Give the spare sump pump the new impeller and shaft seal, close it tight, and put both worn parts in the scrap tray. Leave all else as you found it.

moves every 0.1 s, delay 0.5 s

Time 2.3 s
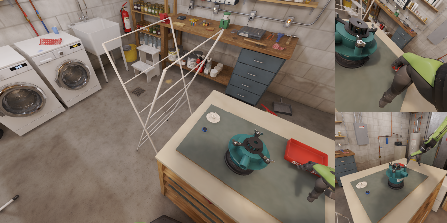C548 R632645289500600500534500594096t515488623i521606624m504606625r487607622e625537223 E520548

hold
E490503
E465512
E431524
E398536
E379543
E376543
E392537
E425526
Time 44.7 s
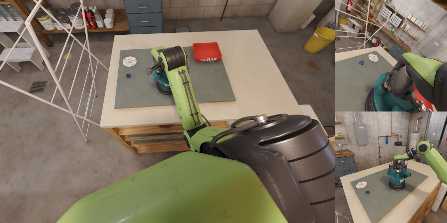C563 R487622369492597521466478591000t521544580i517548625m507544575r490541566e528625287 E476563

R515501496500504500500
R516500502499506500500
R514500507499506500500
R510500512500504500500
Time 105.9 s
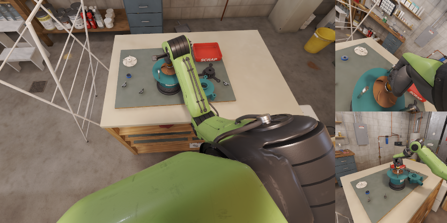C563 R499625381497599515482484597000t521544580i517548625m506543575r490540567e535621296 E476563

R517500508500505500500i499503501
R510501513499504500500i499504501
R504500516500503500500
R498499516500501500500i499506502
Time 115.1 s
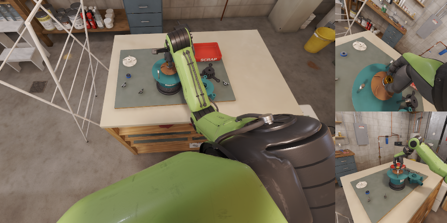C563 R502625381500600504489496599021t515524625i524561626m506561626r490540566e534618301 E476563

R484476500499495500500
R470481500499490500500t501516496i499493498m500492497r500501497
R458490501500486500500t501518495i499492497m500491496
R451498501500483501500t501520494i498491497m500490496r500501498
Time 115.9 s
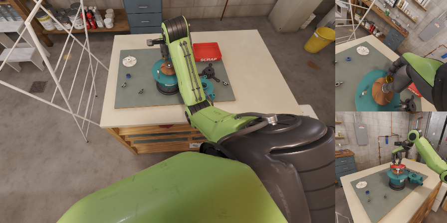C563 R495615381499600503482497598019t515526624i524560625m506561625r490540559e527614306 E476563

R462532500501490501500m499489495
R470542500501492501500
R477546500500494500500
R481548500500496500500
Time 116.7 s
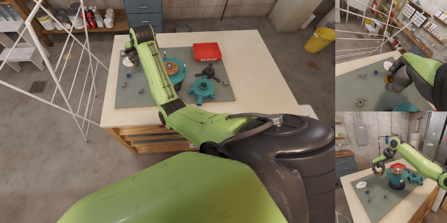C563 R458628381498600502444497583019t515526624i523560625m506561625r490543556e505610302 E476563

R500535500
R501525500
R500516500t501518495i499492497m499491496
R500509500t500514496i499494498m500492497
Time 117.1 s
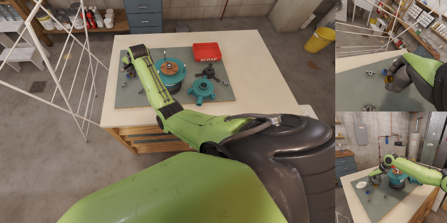C563 R451648381498600502440497580019t515526624i523560625m506561625r490543556e503611300 E476563

hold
Rt501516496
Rt501518495i499492497m499490495
Rt501520494i499491497m499489495
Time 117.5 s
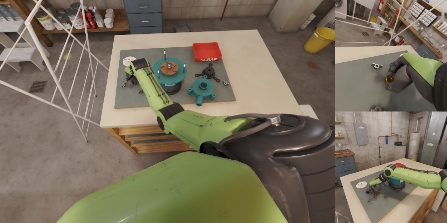C563 R450664381498600502440497580019t515526624i523560625m506561625r490543556e504612299 E476563

Rt500510498i499496499m500495498
Rt499500500i499500500m501500500
Rt500498500i500502500m500502500
R501501500500500500500t500497500i500503500m500503500
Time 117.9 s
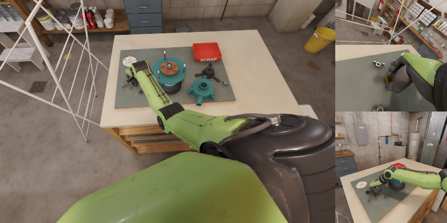C563 R450666382498600503440497580019t515526624i524560625m507561625r490543556e504611300 E476563

R501497499t500496500i500503500m500503500
R501490499t500491500i500510500m500511500r500499502
R500478500t500484500i500518500m500517500r500499505
R500466500i500518500m499517500r500499505
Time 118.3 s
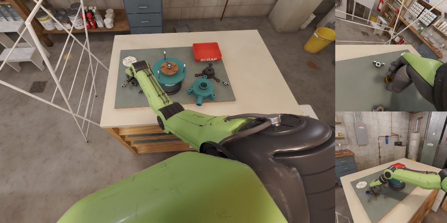C563 R450666382498600503440497580021t515526624i524561625m507562626r490543556e504611300 E476563

R503456500t500493500r500499506
R507450500500501500500r500499505
R512448499500502500500r500499504
R517447499500503500500
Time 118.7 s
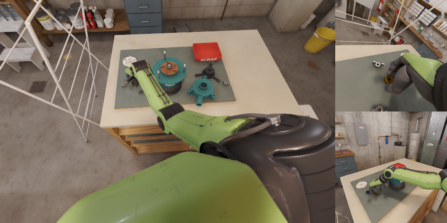C563 R450664381498600503440497580031t515521624i524566625m507567626r490543557e504612299 E476563

R521450500499505500500
R525452500499506500500
R532457500500508500500
R541467499500511500500
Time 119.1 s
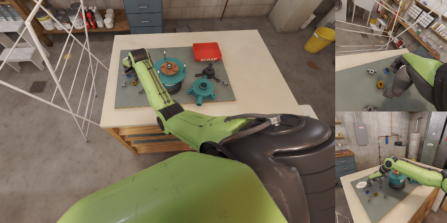C563 R452647381498600503440496580060t515509624i524584625m506584626r490541564e504612299 E476563

R548479499499514500500
R552490499499517500500
R554497499499518499500
R554500499500518499500
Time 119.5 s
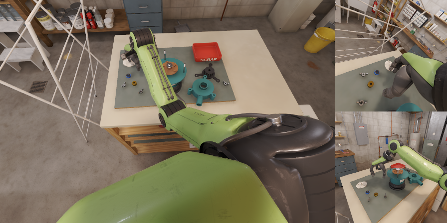C563 R460626381497600503446496584060t515509624i524584625m506584626r490540566e506610302 E476563

R549502499500517499500
R539506499500514499500
R525507499500509499500
R512505500
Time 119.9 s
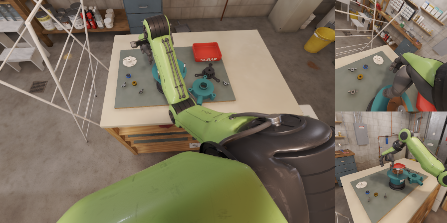C563 R479616381498600503463496593060t515509624i524584625m506584626r490540566e516612305 E476563

hold
R500500500
hold
R500503500t500506500i500495500m500495500
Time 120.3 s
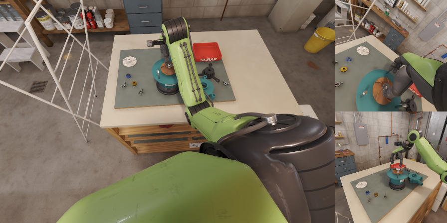C563 R499617380499600503486497599060t515509624i524584625m506584626r490540566e530616305 E476563

R499511501
R499518501500499500500t500505500i500495500m500495500
R499521501t500504500i500495500m500494499
R500520500t500504500i500495500m500494499
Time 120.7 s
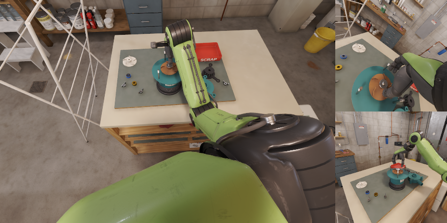C563 R502618380500600503490497599060t515509624i524584625m506584626r490540566e533616304 E476563

R500516499t500504500i500495500m500495500
R499509500t500504500i500495500m500496500
Rt500504500i500495500m500496500
Rt500504500i500495500m500495500
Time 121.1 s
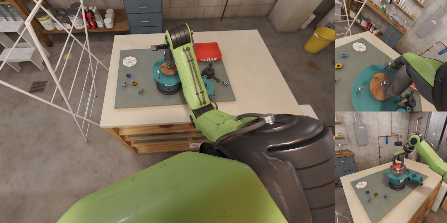C563 R502622380500600503489497599050t515514624i524579625m506579626r490540566e533617302 E476563

Rt500504500i500495500m500495500
Rt500504500i500495500m500495500
Rt500504500i500495500m500495500
Rt500501500i500495500m500495500
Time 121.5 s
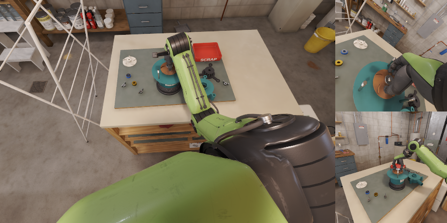C563 R502629380499600503488497599039t515519624i524573625m506573625r490540566e534620299 E476563

R500500500t500499500i500495500m501500500
Rm500501500
Rt500507499i499499499m500498499
Rt501513498i499498499m500495499r500500497
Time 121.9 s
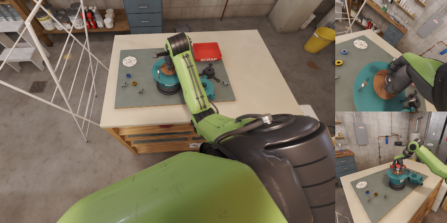C563 R501629380499600503488497599028t515523624i524566625m506567625r490540566e534620299 E476563

Rt501510498m500496499
Rr500500497
R500497500i499496499m500495498r500500497
R500492500t500508498
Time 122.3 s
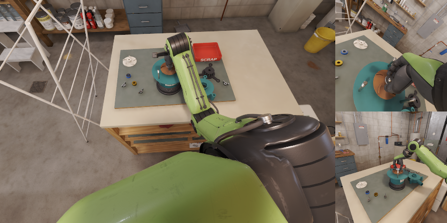C563 R502629381499600503488496599026t515522625i524562626m506565625r490540566e534619299 E476563

R500486500r500500497
R500481500t500509498r500501497
R496475500500499500500
R489470500500497500500r500501498
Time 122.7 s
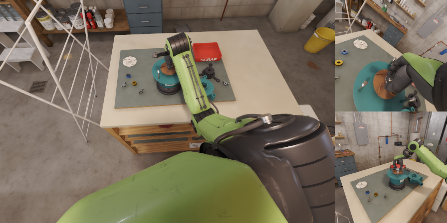C563 R502629380499600503488497599024t516525624i524563626m506564626r490540563e535620299 E476563

R477474501500493500500
R463485501499487500500t500510498r500501498
R453494501499484500500i500495498
R449498501500483501500m499495498r500501499
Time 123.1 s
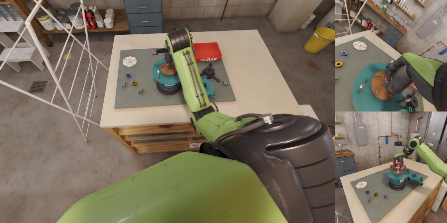C563 R502624380500600504489496599024t516524624i523563626m507564625r490541559e534618301 E476563

R449501501500483501500
R449505501500484501500
R453514501500486501500t500512498i499496499m500494498
R458526501501488500500
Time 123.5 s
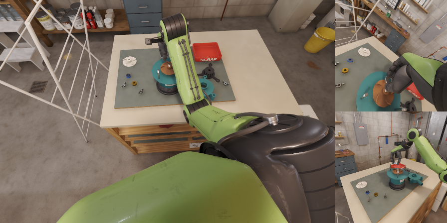C563 R493614381499600503478497598024t516525624i523563626m507564625r490542557e525614306 E476563

R466536500501491500500
R474543500500493500500i499495499
R479547500500495500500
R482549500501497500500
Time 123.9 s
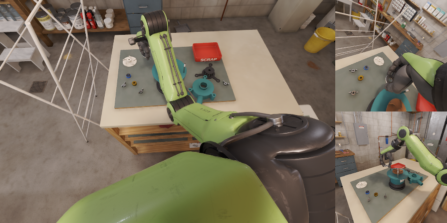C563 R472614381498600502456497590023t515525624i524562625m506564625r490543556e511609306 E476563

R486548499501498501500
R490548499
R494544499500499500500
R497536500
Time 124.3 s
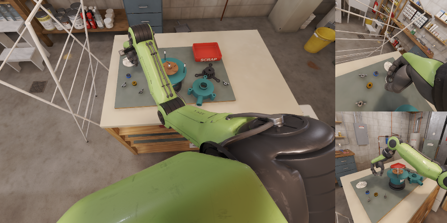C563 R457628382498600502443497582023t515525625i524562625m506564625r490543556e504609303 E476563

R500523500501500500500
R501510500
hold
R500500500
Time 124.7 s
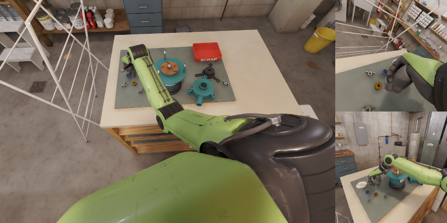C563 R451648382498600502440497580023t515525625i524562625m506564625r490543556e503611300 E476563

hold
hold
R499506500
R498512499
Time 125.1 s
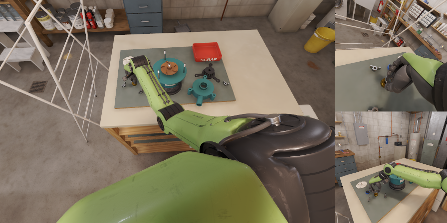C563 R450659382498600503440496580023t515525625i524562625m506564625r490543556e504612299 E476563

R499514499
R499510500
R500506500
hold
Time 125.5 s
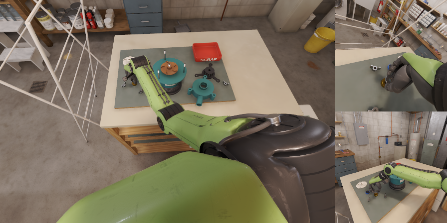C563 R450659382498600503440496580023t515525625i524562625m506564625r490543556e504612299 E476563

hold
R500501500499500500500t500506499i500498500m500497499
R500500500t501500500i500499500m500499500
Rt500498500i500501500m500502500
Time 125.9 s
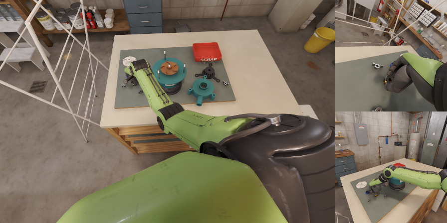C563 R450664382498600503440496580023t515525625i524562625m506564625r490543556e504612299 E476563

R500499500t500497500i500503500m500503500
R500494500t500497500i500504500m500504500
R500486500t500494500i500510500m500508500r500499502
R502474500t500490500i500515500m500513500r500499505
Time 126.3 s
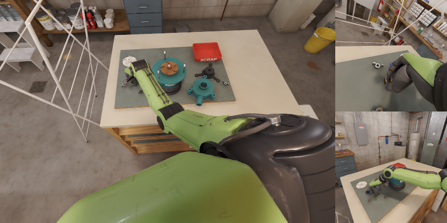C563 R450664382498600503440497580024t515525625i524562626m506564625r490543556e504611300 E476563

R506464500t500493500r500499505
R510456500500502500500r500499506
R514452499500503500500r500499505
R517450500500503500500r500499504
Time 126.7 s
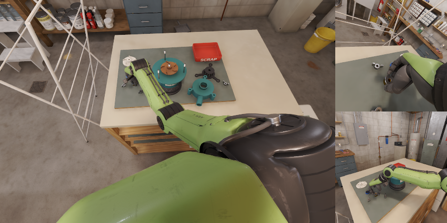C563 R450663382498600502440497580031t515521625i524566626m506568626r490543556e504611299 E476563

R519450500500504500500
R522452500499505500500
R526455499499507500500
R535463499500510500500
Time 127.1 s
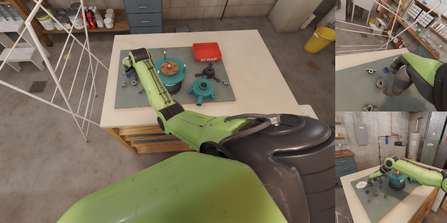C563 R453647382498600503441497581052t515513625i524580626m506580626r490541563e504612299 E476563

R542473499500512500500
R549486499500515499500
R551494499499516499500
R552499499499517499500
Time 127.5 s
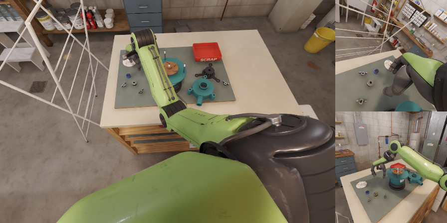C563 R461627381498600503446496584052t515513625i524580626m506580626r490540566e506611301 E476563

R550500499500517499500
R543503499500515499500
R534504499500512500500
R519504499500507500500
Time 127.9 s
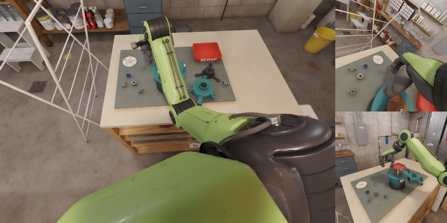C563 R479617381498600503463496593052t515513625i524580626m506580626r490540566e514612305 E476563

R507501500
hold
hold
R500508501t500505500i500494500m500495500
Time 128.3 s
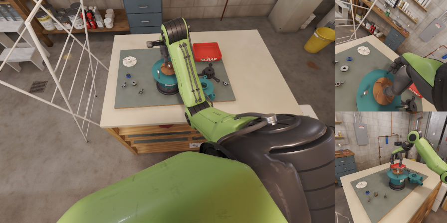C563 R498617380499600503485497599052t515513625i524580626m506580626r490540566e529615305 E476563

R500517501
R500523501500499500500t500505500i500494500m500495500
R500523501t500505500i500493500m500494500
R500520500t500504500i500494500m500494500
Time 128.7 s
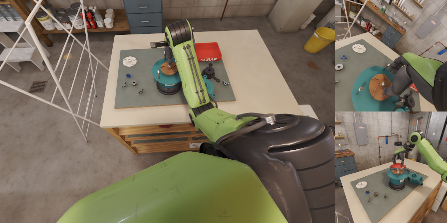C563 R502618380499600504489496599052t515513625i524580626m506580626r490540566e533616304 E476563

R500514499500499500500t500505500i500493500m500494500
R500507500t499505500i500493500m500494500
R500502500t499506500i500493500m500494500
Rt500506500i500493500m500495500
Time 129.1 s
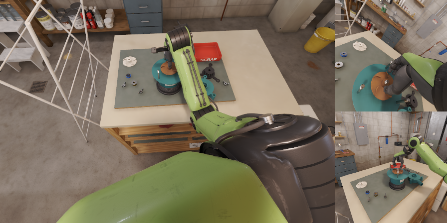C563 R502625380500600504489496599041t515518625i524574626m506575626r490540566e534618301 E476563

Rt500506500i500493500m500494500
Rt500501499m500494499
Rt500504499i499496499m500499500
Rt501513497i498494498m500497498r500500499
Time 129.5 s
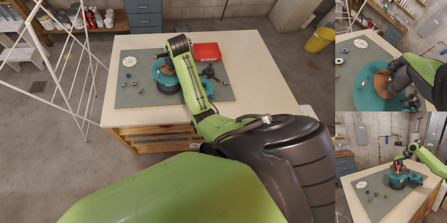C563 R502630380500600503488497599026t515524625i524564626m506566626r490540566e535620299 E476563

Rt502521494i498491496m500494496r500500497
Rt503526492i498488495m499490495
R500500500r500500497
Rt503524492r500500497
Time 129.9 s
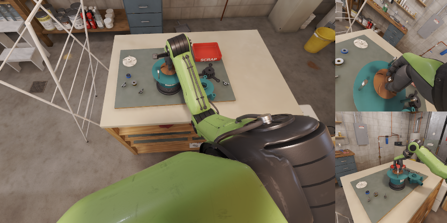C563 R502630380500600504488496599020t515525625i524559627m506561626r490540566e535620299 E476563

hold
Rr500500497
hold
Rr500501497
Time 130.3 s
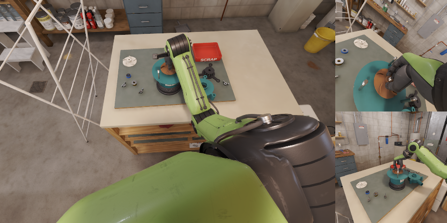C563 R502630380500600503488497599016t515528625i524559626m506561625r490540563e535620299 E476563

hold
hold
Ri497488495r500501499
hold
hold
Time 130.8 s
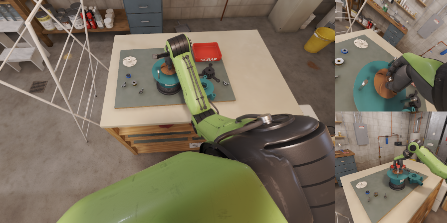C563 R502630380500600503488497599016t515529625i525559626m505561625r490540559e535620299 E476563

R500493501500501500500
R501485501
R500476501500501500500
R500470501
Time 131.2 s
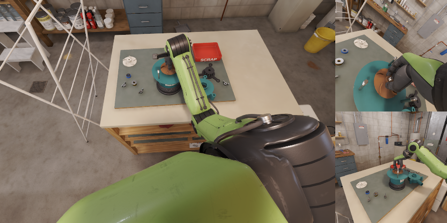C563 R502630380500600503488497599016t515529625i524559626m505561625r490542557e535620299 E476563

R500467501500501500500
R500470500
R500480499
hold
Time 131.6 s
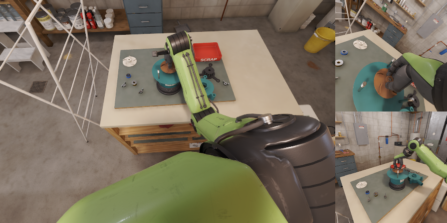C563 R502626381500600503489497599016t515528625i524559625m505561625r490542556e534619300 E476563

hold
hold
B505500499
R500500500 B517500496
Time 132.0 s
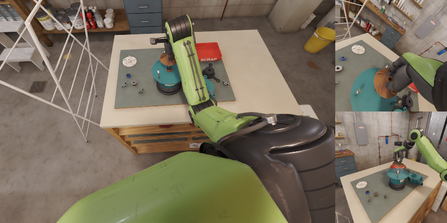C563 R502614381500600504490496599016t515529625i524559626m505561625r490542556e532615306 E476563

B533500492
B543500490
B544500490
B534500492
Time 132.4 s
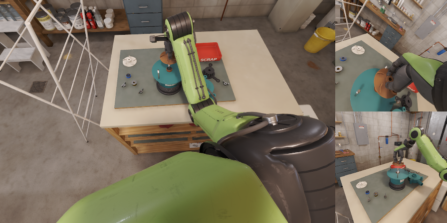C563 R502613381500600503490497599016t515529625i524559626m505561625r490542556e532614307 E476563

B517500495
hold
hold
hold
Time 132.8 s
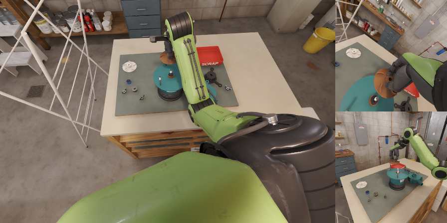C563 R502613380500600503490497599016t515529625i524559626m505561625r490542556e533614305 E476563

hold
hold
hold
hold
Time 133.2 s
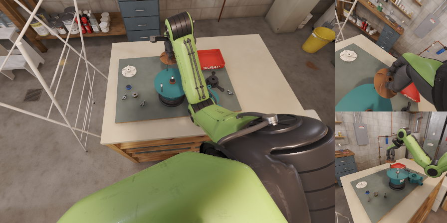C563 R502613381500600503490497599016t515529625i524559626m505561625r490542556e531614307 E476563

R512500506501505500500
R525503515502509500500
R537505523503513499500
R543505527504515499500
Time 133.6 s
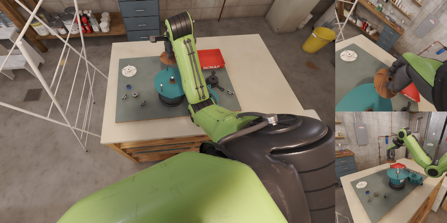C563 R502613380500600503490497599016t515529625i524559626m505561625r490542556e532614306 E476563

R547505528504515499500
R547505528504515499500
R547506529505514499500
R548506529505513499500
